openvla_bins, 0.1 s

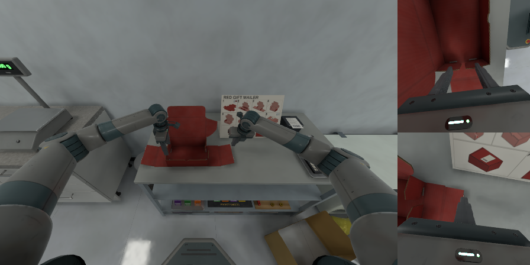R 219 71 836, -7 49 87, 100 2 7, 0. L -189 92 795, -1 69 72, 1 72 -69, 70. Base. Head 0 45. Camera 718, 0 -70 -71

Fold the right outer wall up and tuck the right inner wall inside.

127 135 136 128 128 128 0 128 128 128 128 128 128 140 128 128 128 128 128
